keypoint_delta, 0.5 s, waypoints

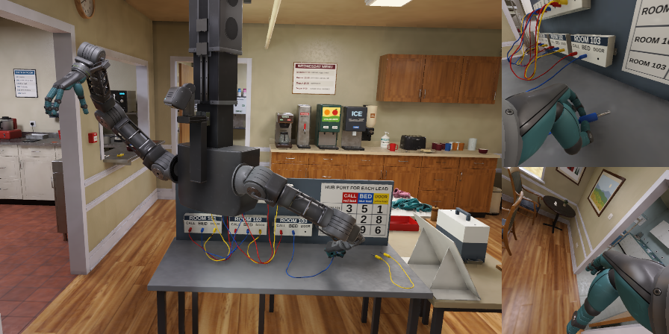R -610 73 1268, 0 100 0, -55 0 -84, 96, tips 15 -12 123, 21 106 124, 4 106 125, -13 107 122. L 439 781 1720, 23 87 44, 89 0 -46, 2, tips 18 -35 105, 19 -60 107, 7 -44 63, -10 -42 56. Base. Camera 812, 0 19 98, 100 -3 0

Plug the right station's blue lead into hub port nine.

R500500500 L442414512480501511486501503t500491497i501510495m500499499r500498499 B500500500
